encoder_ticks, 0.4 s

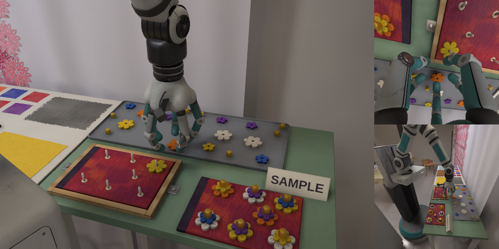R joints -8 30 120 1 30 -61, 504 68 70, 0 0 -100, 35 94 0, 51, tips 0 -34 146, 32 -10 146, 20 27 146, -20 27 146, -31 -10 146. Torso joints 696. Base. Camera 65 -366 491, 63 56 -53, 65 -76 -3
1952,2386,3410,2055,2395,1349,51,0,-34,146,32,-10,146,20,27,146,-20,27,146,-31,-10,146,696,0,0,2048

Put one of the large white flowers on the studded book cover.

1984,2490,3216,2046,2484,1344,52,0,-34,146,33,-11,146,19,27,146,-19,27,146,-32,-10,146,696,0,0,2048
